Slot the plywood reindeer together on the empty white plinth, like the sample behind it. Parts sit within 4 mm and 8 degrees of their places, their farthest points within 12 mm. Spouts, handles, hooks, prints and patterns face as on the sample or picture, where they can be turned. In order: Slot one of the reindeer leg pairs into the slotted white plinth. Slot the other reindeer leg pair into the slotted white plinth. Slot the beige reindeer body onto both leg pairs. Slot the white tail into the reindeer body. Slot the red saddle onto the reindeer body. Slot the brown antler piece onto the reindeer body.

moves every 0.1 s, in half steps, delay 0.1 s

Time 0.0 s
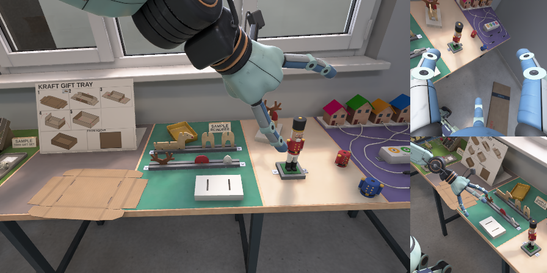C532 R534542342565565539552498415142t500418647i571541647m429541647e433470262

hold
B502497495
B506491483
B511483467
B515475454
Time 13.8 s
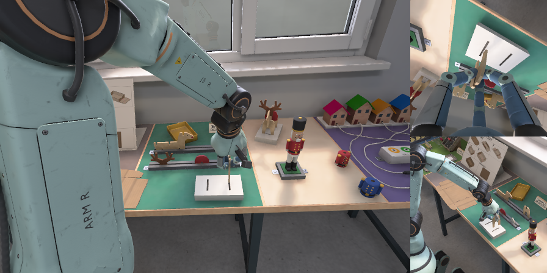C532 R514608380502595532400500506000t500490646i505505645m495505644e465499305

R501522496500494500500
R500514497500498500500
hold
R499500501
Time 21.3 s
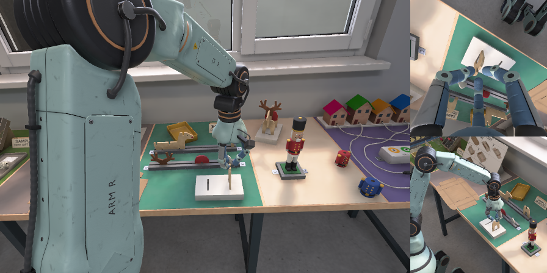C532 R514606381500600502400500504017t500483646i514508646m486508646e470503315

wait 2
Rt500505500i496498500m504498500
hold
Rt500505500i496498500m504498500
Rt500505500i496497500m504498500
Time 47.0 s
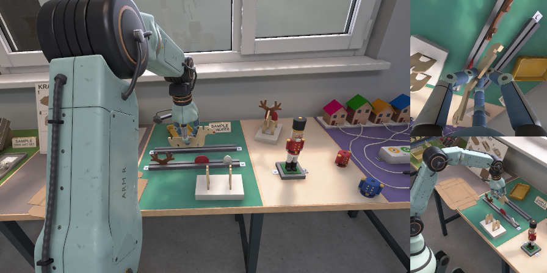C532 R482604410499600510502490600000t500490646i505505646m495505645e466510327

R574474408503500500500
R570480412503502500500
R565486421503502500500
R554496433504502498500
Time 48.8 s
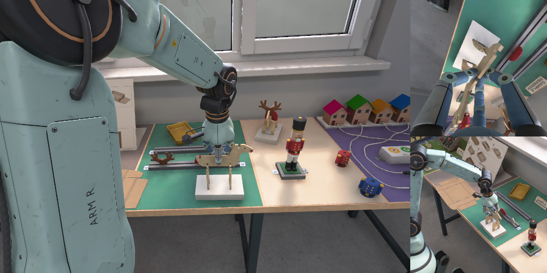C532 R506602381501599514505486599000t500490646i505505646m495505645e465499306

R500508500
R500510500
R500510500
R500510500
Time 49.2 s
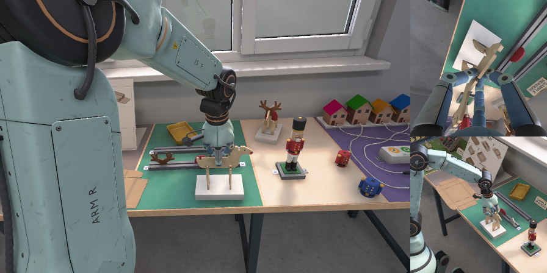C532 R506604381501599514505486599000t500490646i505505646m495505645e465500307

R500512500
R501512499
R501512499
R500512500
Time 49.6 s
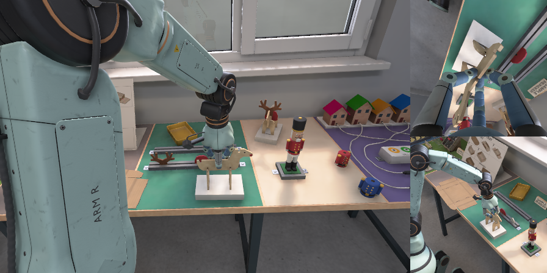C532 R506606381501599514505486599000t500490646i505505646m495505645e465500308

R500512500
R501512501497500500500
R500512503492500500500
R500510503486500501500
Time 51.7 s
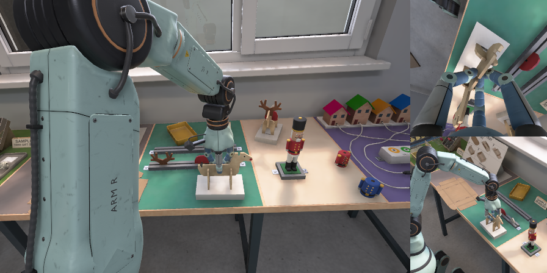C532 R506612382501600500505500600001t500490646i506505646m495506645e469504316

Rt500496500i503502500m497502500
Rt500489500i511505499m490505500
Rt500481500i517508500m484507501
Rt500486500m485506501
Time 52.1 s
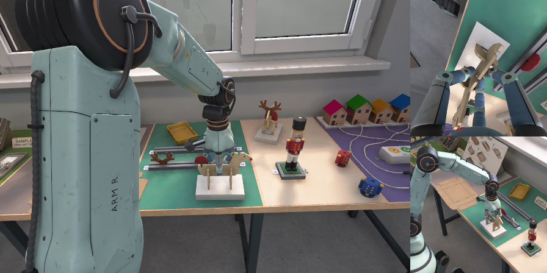C532 R506613382501600500505500600016t500482646i512509646m489509645e469504316

R499498501t500494500i509504501
R500490503501500499500i506502501m494502501
R503480503i506501501m495501501
R503466503i503500501
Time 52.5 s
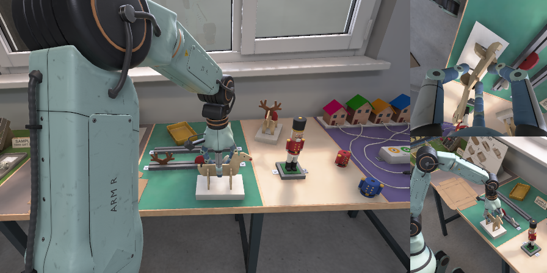C532 R506611382501600501505499600039t500472647i523514646m477514646e469504316

R502458504501500499500i500499500m499500500
R504458520501500490500
R508468539499498483500i499500500m501500500
R518494570499496477500
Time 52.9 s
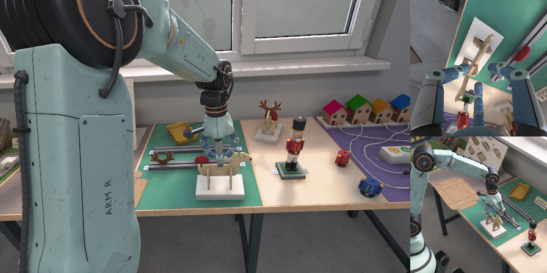C532 R507602387508600501504498600041t500472647i525514647m475514647e468503314

R525518592499496475500
R525536595500498476500
R522544584502498477500
R516544563502498480500
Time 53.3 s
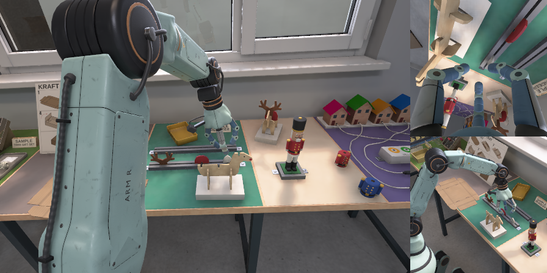C532 R512607404523597500502499600040t500472647i525514647m476514646e470509326

R511544545502498483500
R506536524501498487500
R503526508
R501512501
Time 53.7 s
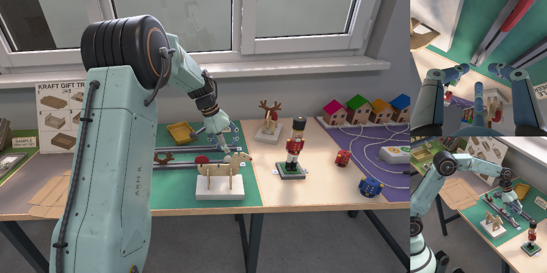C532 R515616412534594500501499600040t500472647i525514647m476514646e471517336

hold
hold
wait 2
R500514500t500505500i495497500m504497500
R497526500
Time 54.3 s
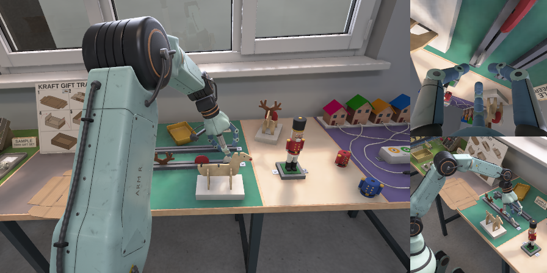C532 R515617412534594501500499600040t500472647i525514647m476514646e472517337

R497532500t500505500i495497500m504497500
R499530501t500505500i495497500m504498500
R500526500t500505500i495497500m504498500
R500518500t500505500i495497500m504498500
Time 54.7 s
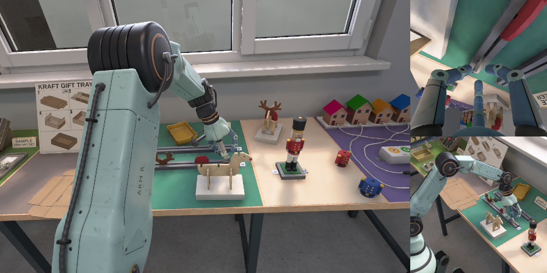C532 R514623412534594501501499600028t500478647i519511647m480511647e472519339

R500510500t500505500i495497500m504498500
Rt500505500i495497500m504497500
Rt500505500i495497500m504497500
Rt500505500i495497499m504497500
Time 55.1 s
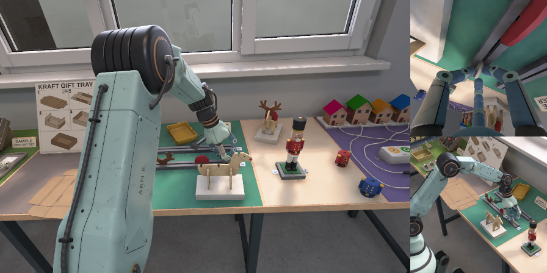C532 R514625412534594501501499600016t500484647i513508647m485509647e472520340

Rt500505500i495497499m505498500
Rt500501500i499499500m505498500
Rt500505498i494496497m506497497
Rt500515492i481488487m518489488
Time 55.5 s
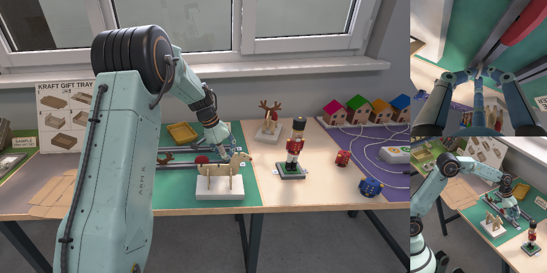C532 R514625412534594501501499600009t500488647i510506647m489507647e472520340

Rt500524484i471483476m527483477
Rt500527481i472482474m526482476
Rt500527482i473482475
Ri473481475m524483478
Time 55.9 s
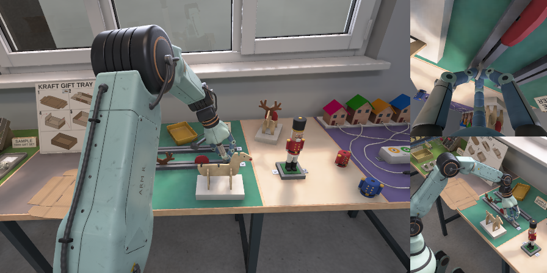C532 R514625412534594501501499600000t500490646i505505645m494505644e472520340

Rt500526483
Ri474481475m524482478
R500498500
R501484501
R501468501501498499500
R499458499501494499500i475480476m523481479
R495454493500486500500
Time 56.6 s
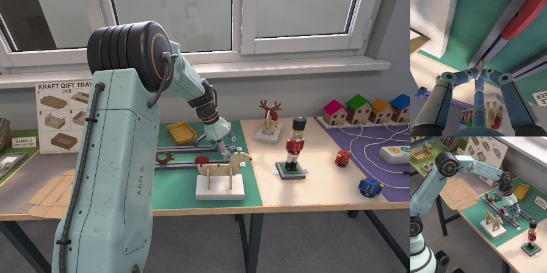C532 R514619412534594502498498600000t500490646i505505645m494505644e471518337

R491454484500468500500
R483454474500450500500
R475452462500442500500
R469452454499440499500
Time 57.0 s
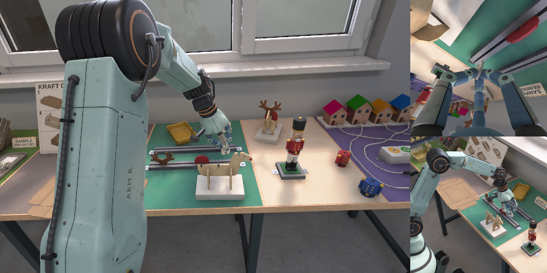C532 R512610408533594512471498596000t500490646i505505645m494505644e469511329

R463454448499440499500t500527482i475479476m522481479
R460458443500438500500
R457462440499438501500
R458468441497440500500i476479476m521480480
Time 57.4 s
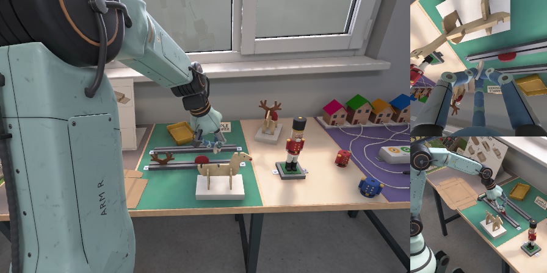C532 R503600397525593527431498572000t500490646i505505645m494505644e464501310

R462474447497438500500
R465480450499438499500
R472490459499442499500
R480498471497448500500
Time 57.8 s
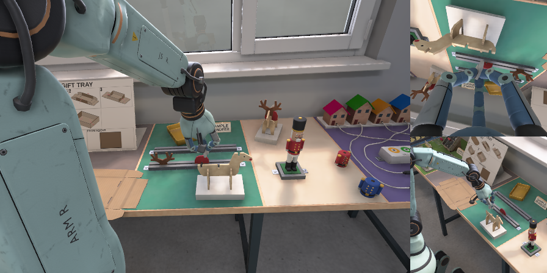C532 R495595385512593535406500534000t500490646i505504645m494505644e458496293

R486504482499458501500
R492510488500466500500t500527481i477479477m520480481
R497516495500480500500
R499520499
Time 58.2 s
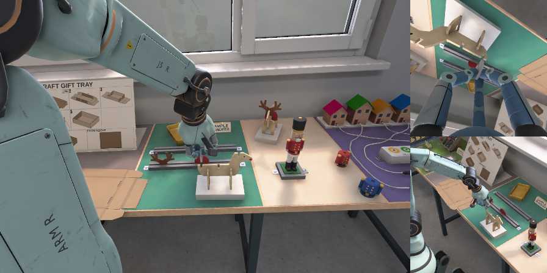C532 R492596381502593537400500506000t500490646i505504645m494505644e457496289

R500514500
hold
Rm519480482
hold
R500500500t501528480i478478477
hold
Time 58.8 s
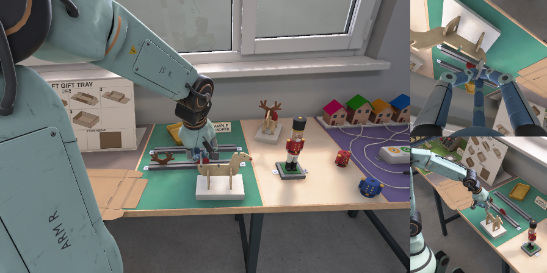C532 R492598381502593536400500505000t500490646i505504645m494504644e457496291

hold
R500502500t501528480i478478478m518480483
R497504500501498499500
R497506500
R500506500503500500500
R500506500
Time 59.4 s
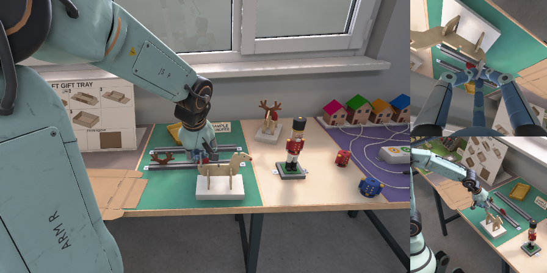C532 R492599381502593537400500504000t500490646i505504645m494504644e457496291

R500506500500500500500
R500508500i479477478m517480483
R500508500
R500508500
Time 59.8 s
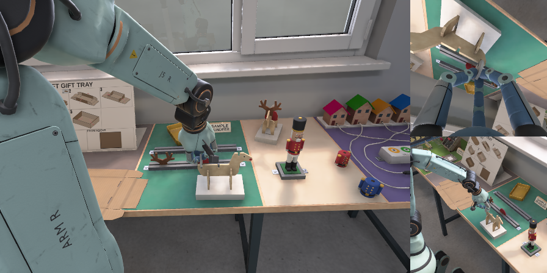C532 R492600381502593538400500504000t500490646i505504645m494504644e457496291

R500510500i480477479m516479484
hold
hold
R500502500
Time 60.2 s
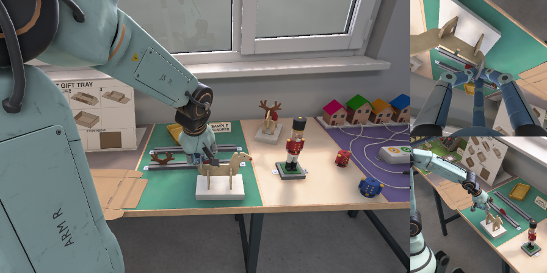C532 R492602381502593538400500504000t500490646i505504645m494504645e458496292

hold
Rt501529479m515480484
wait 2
R499502501498500496500
R496502502499500489500t501529479i481477480m514479485
R496502502499500489500
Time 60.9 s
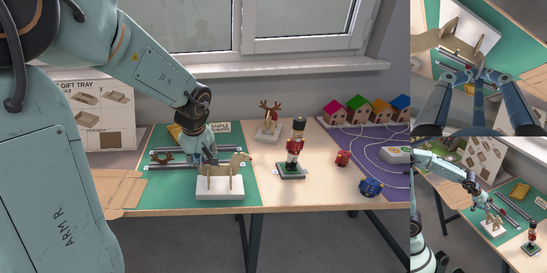C532 R492602381504593537400503504000t500490646i505504645m494504645e458496292

R497506500
R500508500501500499500
R500508500
R500508500499500501500t501530478i482476480m513479486
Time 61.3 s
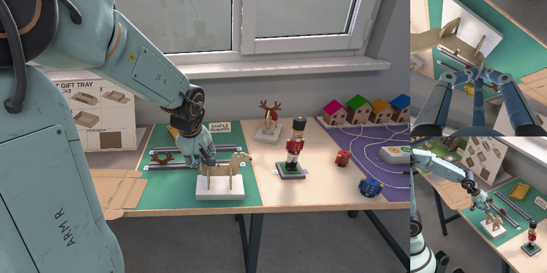C532 R491603381508592538400507504000t500489646i505504645m494504645e458496291

R501508501500500506500
R503510500500500508500
R504508498501500511500
R504508501500500508500
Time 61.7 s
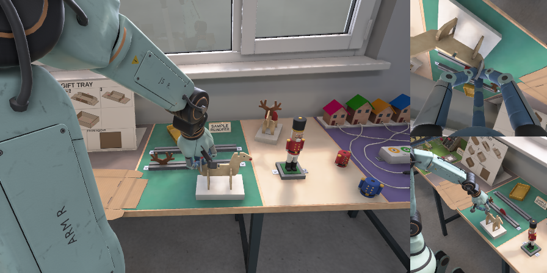C532 R492605381504593537400502504000t500490646i505504645m493504645e458496293

R501510501
hold
R501500501
hold
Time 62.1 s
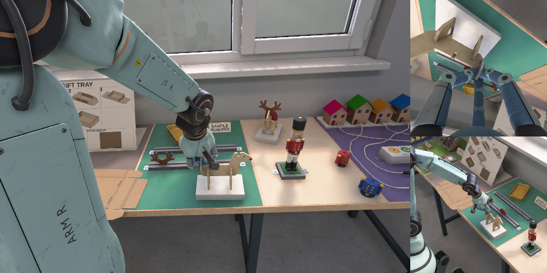C532 R492605381502593538400500504000t500490646i505504645m493504645e458496294

hold
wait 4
R500504500
R500508500
R500512500
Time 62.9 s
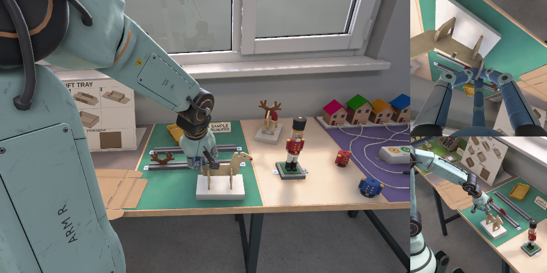C532 R492605381502593538400500504000t500490646i505504645m493504645e459496294

R499514501
R499518501
R500520500
R501500501500500500500t500526483i472482474m527484475
